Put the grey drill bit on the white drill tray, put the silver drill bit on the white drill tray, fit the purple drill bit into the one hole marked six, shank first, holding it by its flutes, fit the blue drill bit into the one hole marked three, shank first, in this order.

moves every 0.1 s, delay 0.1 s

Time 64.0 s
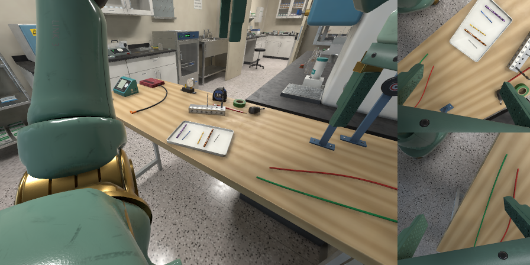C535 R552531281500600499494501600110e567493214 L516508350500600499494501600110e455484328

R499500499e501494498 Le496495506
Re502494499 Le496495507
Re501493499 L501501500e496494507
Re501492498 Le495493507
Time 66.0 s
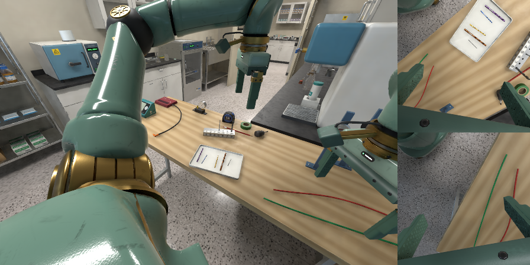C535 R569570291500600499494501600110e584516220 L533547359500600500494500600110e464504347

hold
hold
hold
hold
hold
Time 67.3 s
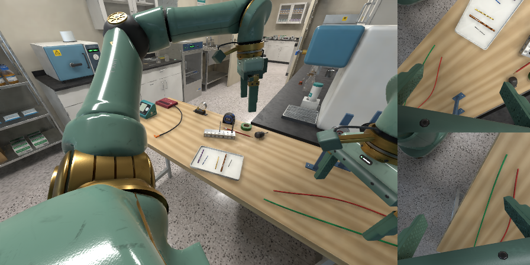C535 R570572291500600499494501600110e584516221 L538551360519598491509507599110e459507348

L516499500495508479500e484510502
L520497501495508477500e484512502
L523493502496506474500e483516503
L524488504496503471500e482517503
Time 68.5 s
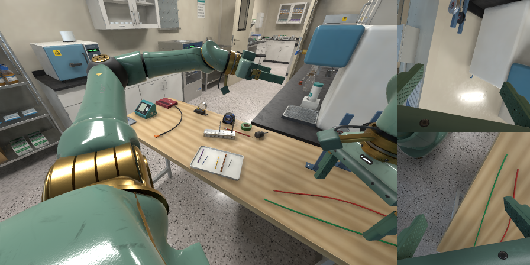C535 R570571291500600499494501600110e584516221 L561532382599513502498503600110e441529351

L490502554493471481500e495528501
L485514554492470487500
L482527551490469493500
L480538545489470498500
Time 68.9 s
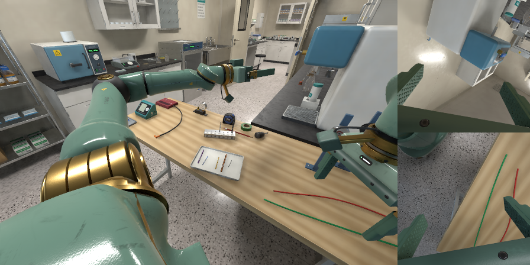C535 R570572291500600499494501600110e584516221 L556538404591496542459518589110e440541352

L480548537487472503500
L480555527487475507500e505528501
L481558516487478511500e507520501
L481558507487481514500e508518501
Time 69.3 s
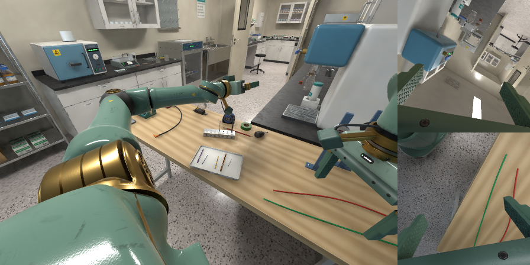C535 R570571291500600499494501600110e584516220 L548560416569514571428527564110e442550352

L484558499486485516500e510520501
L487554493487488517500e510516501
L488549488488491518500e510514501
L489543485489494517500e510513501
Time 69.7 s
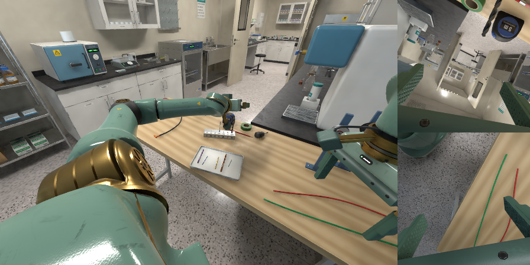C535 R570572291500600499494501600110e584516221 L542583414548542577413518545110e446557352

L491536484491496515500e508512500
L492530484492497514500e507510500
L494523486493499512500e508506501
L496517488495500509500
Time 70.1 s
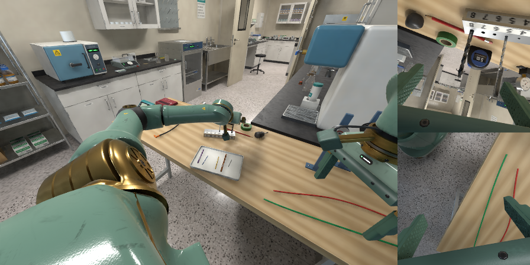C535 R570572291500600499494501600110e584516221 L539596407535559572409505541110e449561353

L497512491496500507500
L497507494
L498503497499500502500
hold
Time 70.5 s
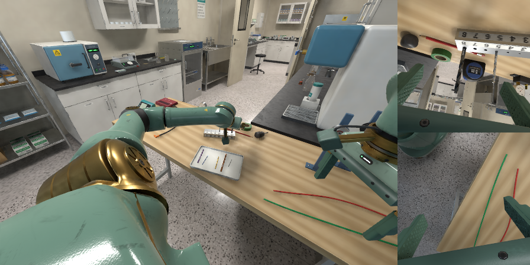C535 R570571291500600499494501600110e584516221 L538600405531564570409500541110e450562353

hold
hold
L500499500
hold
L500498500
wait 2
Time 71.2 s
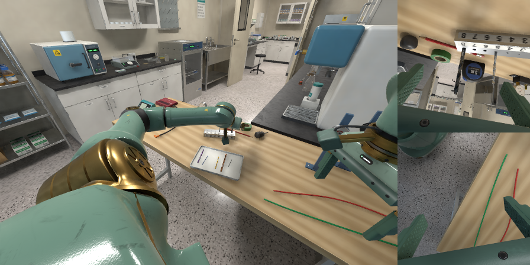C535 R570571291500600499494501600110e584516221 L538600405531564570409500541110e450562353

hold
L500500500501500499496
L501502502502500499500
L502504504503499499496
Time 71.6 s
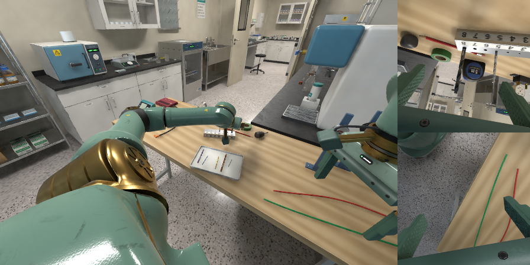C535 R570571291500600499494501600110e584516221 L539600405532563571409500541106e450562353

L503506505505499498500
L504508506506500497496
L504508507506500497500
L503507508506500497496
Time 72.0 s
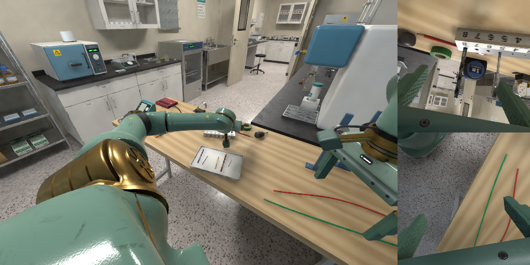C535 R570571291500600499494501600110e584516221 L540603408533557576408500540098e451566352

L504507507506500497500
L504507507507500497496
L504508507507500497500
L503508507506500497496
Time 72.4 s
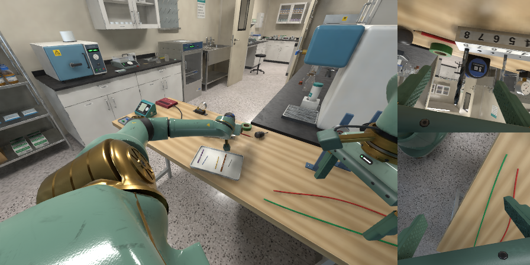C535 R570571291500600499494501600110e584516221 L542606411535549580408500540090e452569351

L504507507506500497500
L504506508505500498496
L504505508503500499500
L504502509502500499496
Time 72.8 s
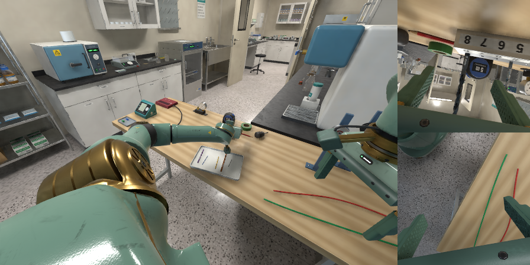C535 R570571291500600499494501600110e584516221 L544609414536542583408500540082e454574350

L504501509
L502501506501500500496
L501500504500500500500
L500499502500500500496
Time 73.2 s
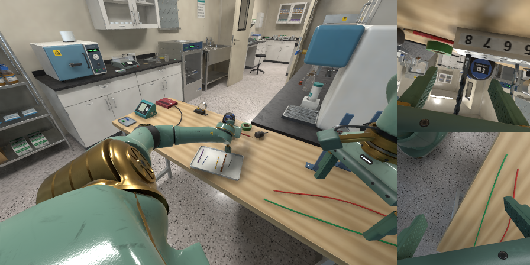C535 R570571291500600499494501600110e584516221 L545610418536541584408500540074e457576349

L500499500
L500500499500500500496
hold
L500499499500500500496
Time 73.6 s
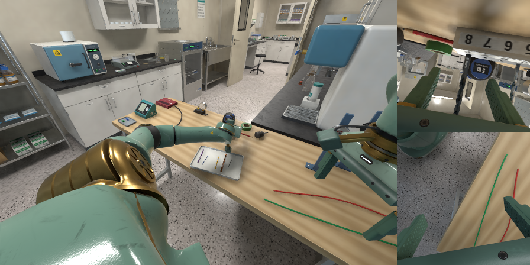C535 R570571291500600499494501600110e584516221 L545610418536541584408500540066e457576349

hold
L500499500500500500496
hold
L499500499500500500496
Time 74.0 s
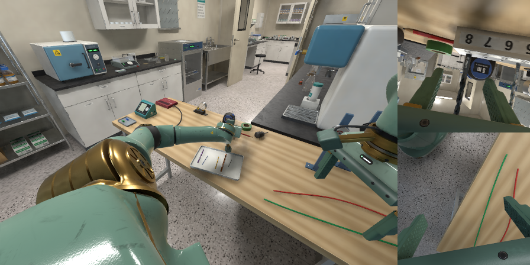C535 R570571291500600499494501600110e584516221 L545610418536541584408500540058e457576349

L499500499
L500499500500500500496
hold
L500499499500500500496
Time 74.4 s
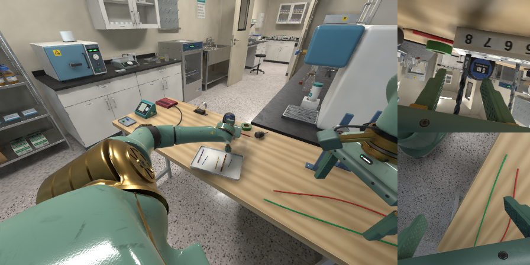C535 R570571291500600499494501600110e584516221 L545610418536541584408500540050e457576349

hold
L499499500500500500496
hold
L500500500500500500496
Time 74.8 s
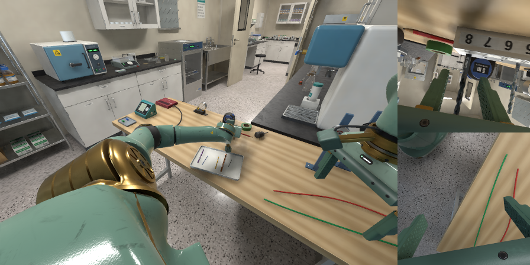C535 R570571291500600499494501600110e584516221 L545610418536541584408500540042e457576349

hold
L500499499500500500496
hold
L499499499500500500496
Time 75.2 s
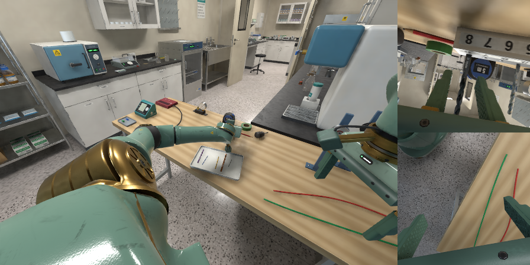C535 R570571291500600499494501600110e584516221 L545610418536541584408500540034e457576349

hold
L500500500500500500496
L500499500
L500499500500500500496
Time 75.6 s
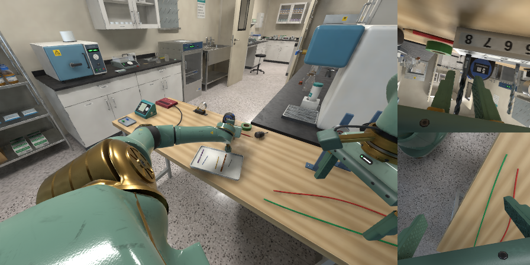C535 R570571291500600499494501600110e584516221 L545610418536541584408500540026e457576349

hold
L500500499500500500496
hold
L499499499500500500496
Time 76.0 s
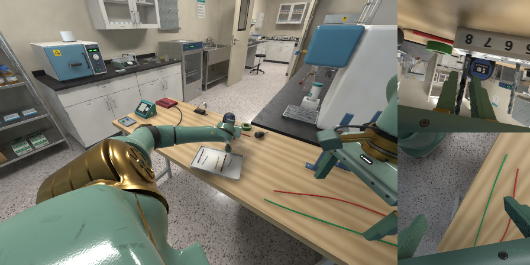C535 R570571291500600499494501600110e584516221 L545610418536541584408500540018e457576349

L499499500
L500499500500500500496
hold
L500499499500500500497
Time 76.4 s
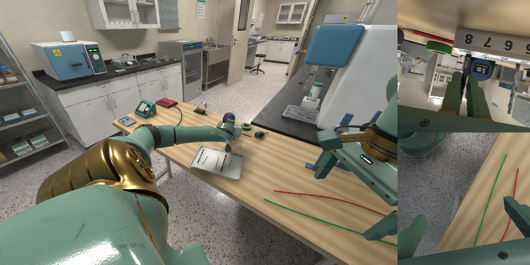C535 R570571291500600499494501600110e584516221 L545610418536541584408500540010e457576349

hold
hold
hold
L499499500500500500497
hold
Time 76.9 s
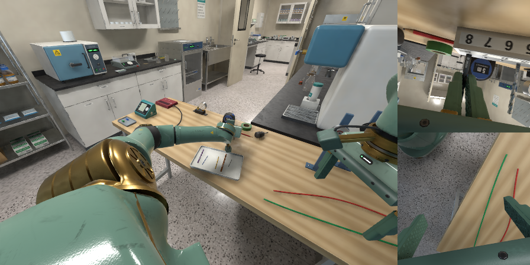C535 R570571291500600499494501600110e584516221 L545610418536541584408500540006e457576349

L499497500
L499494499
L500490499
L500486499
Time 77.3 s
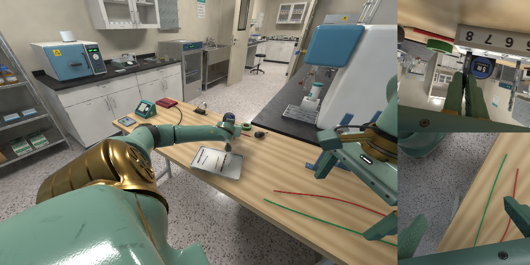C535 R570571291500600499494501600110e584516220 L545609418536541584408500540007e457575349

L499484499
L498485497499500500500
L496489494495500502500
L493494490490500504500
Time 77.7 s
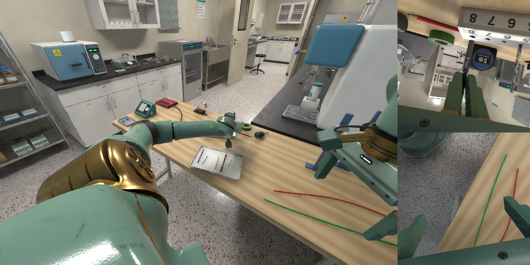C535 R570571291500600499494501600110e584516221 L545603417536543583408500540007e456573350

L490498485486500506500
L488502482483500508500e494482505
L488504480482500508500
L487504480481500508500
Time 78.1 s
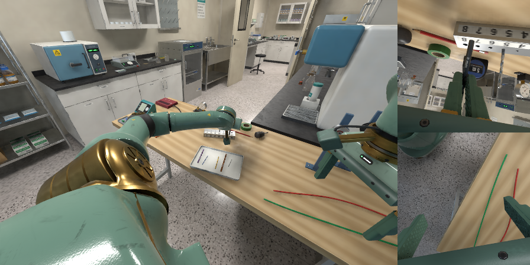C535 R570571291500600499494501600110e584516221 L541603411531562572408500540007e453567352

L487504480481500508500
L487504479481500508500
L487504479481500508500
L486505479481500508500
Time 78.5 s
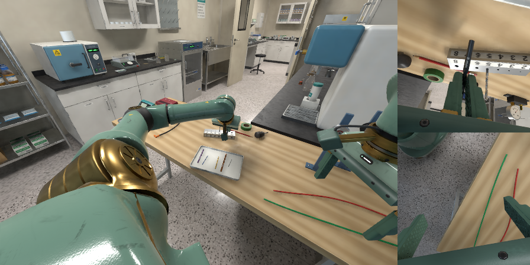C535 R570571291500600499494501600110e584516221 L535605401522584550408501540007e452561354

L486505479481500508500
L486506479481500509500
L486507478481500509500
L486507478482500508500
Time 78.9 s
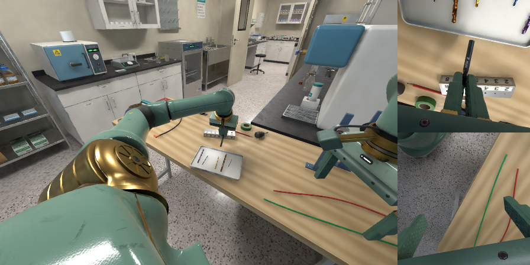C535 R570571291500600499494501600110e584516221 L530607394513595528408500540007e454560354

L486508479481500508500
L486508479481500508500
L487509478481500509500
L486509478481500509500
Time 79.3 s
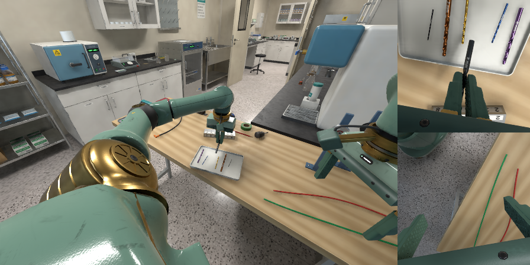C535 R570571291500600499494501600110e584516220 L523611384500600499409501540007e457561355

L486508479482499508500
L486508479482499508500
L488507480483500508500
L490506483485500507500
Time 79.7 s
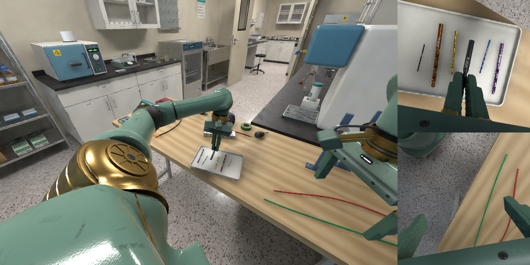C535 R570571291500600499494501600110e584516221 L518614376490596476408500540007e459561355

L493504489490500505500
L495502493494500503500
L497500496497500501500
hold
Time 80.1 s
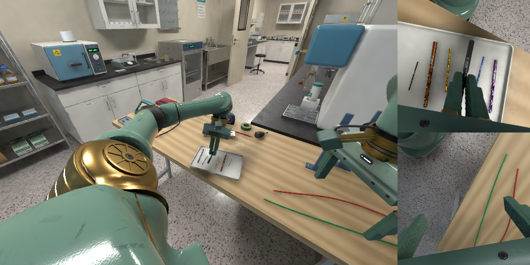C535 R570571291500600499494501600110e584516220 L515616371484592463408500540007e461562355

hold
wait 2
L500505499502500499500
L499511499504500499500
L499514499504500499500
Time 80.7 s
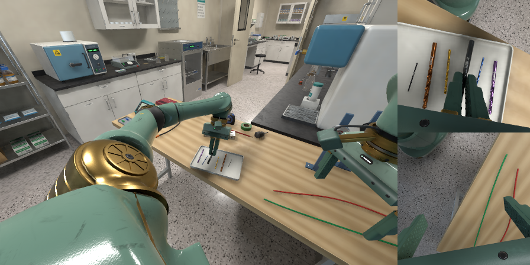C535 R570571291500600499494501600110e584516221 L515618371485592465408500540007e460563355

L499515500503500499500
L499513500502501499500
L499509500
L500505499
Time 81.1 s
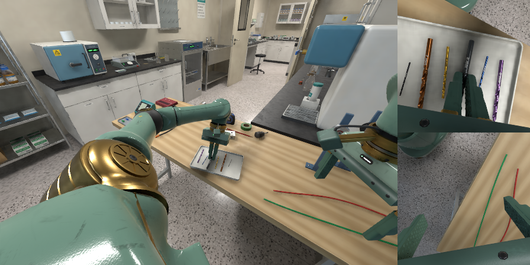C535 R570571291500600499494501600110e584516220 L515623371485594468408500540007e459564354

hold
L500503499
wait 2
L500501499
L500499499500500500508
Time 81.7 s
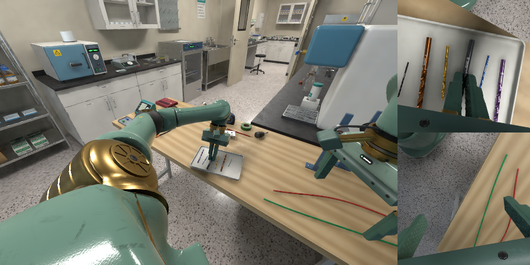C535 R570571291500600499494501600110e584516221 L515624372486594468409500540007e460565354

hold
hold
hold
hold
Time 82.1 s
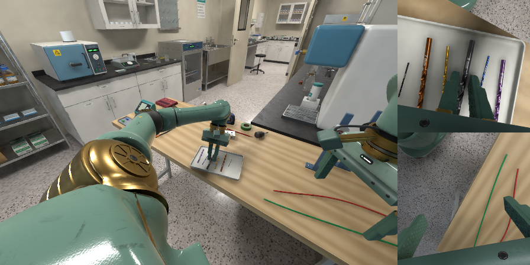C535 R570571291500600499494501600110e584516221 L515624371486594468409500540015e459565354

hold
L499495499
L499490500
L500484501502500499500
L501481503503500498503
L502484506507500497500
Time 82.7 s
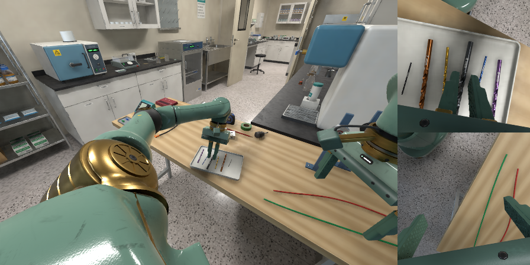C535 R570571291500600499494501600110e584516220 L515620372486594469409500540015e458563354

L503490511512500495500
L503494514515500493500
L503495516517500493500
L503496516517500493500
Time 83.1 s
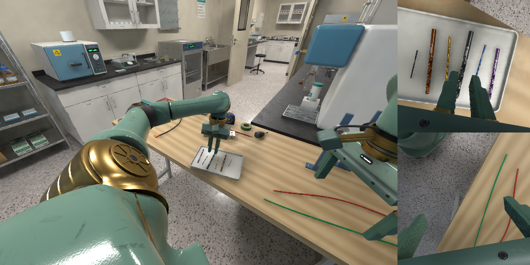C535 R570571291500600499494501600110e584516221 L516615376493598484409500540018e454559354

L504496516517500492500
L504495517517500492500
L504495516517500492500
L504495516517500492500
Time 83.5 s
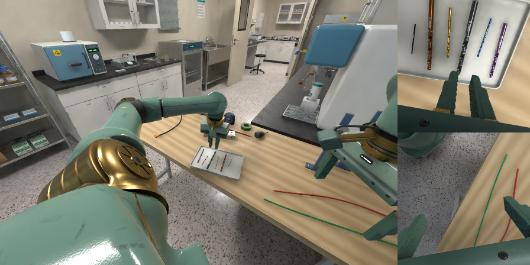C535 R570571291500600499494501600110e584516221 L518614383504600509408500540018e447555353

L504495516517500492500
L504496516518500492500
L504496516518500492500
L503497516517500493500
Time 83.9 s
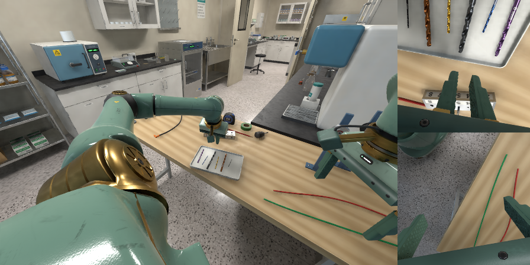C535 R570571291500600499494501600110e584516221 L520612391516592537408500540018e441548352

L503497516517500493500
L503497516517500492500
L503497516517500492500
L503498516518500492500
